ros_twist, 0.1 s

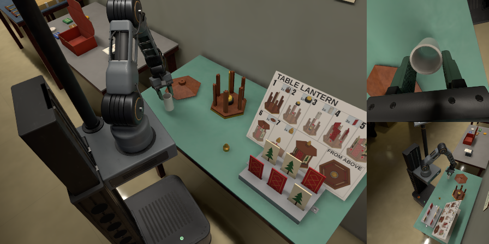R 300 242 899, -1 -34 -94, -100 2 0, 44. Base. Camera -14 -669 1754, 26 62 -74, 86 -49 -11

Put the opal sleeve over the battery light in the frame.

twist: {linear: {x: 0.157, y: -0.073, z: 0.141}, angular: {x: 0.01, y: 0.00, z: 0.15}}
gripper: {position: 0.041}
cmd_vel: {linear: {x: 0.000, y: 0.000}, angular: {z: 0.00}}
